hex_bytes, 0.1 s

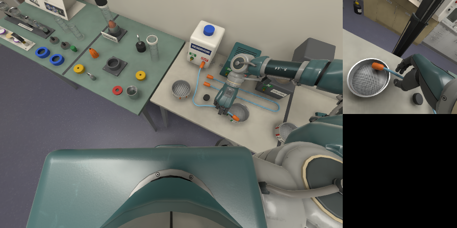R 261 590 219, 13 98 -11, -52 -3 -85, 21, tips 15 28 124, 24 63 126, 7 64 125, -10 40 66, -21 39 59. Base. Camera 639, 0 95 31, 100 0 0

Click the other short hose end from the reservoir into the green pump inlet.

800800800800800800DEF80080F8008007E68008007EA800800800800800800800800800800
